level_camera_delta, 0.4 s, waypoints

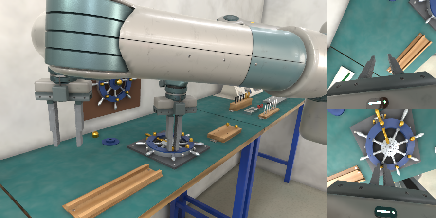R 46 361 770, 0 100 0, 94 0 33, 12. L -244 294 634, 0 100 0, 100 0 8, 48. Base. Camera 1186, 1 29 96, 100 -4 0

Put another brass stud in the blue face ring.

R501496500500500500515 L500500500 B500500500
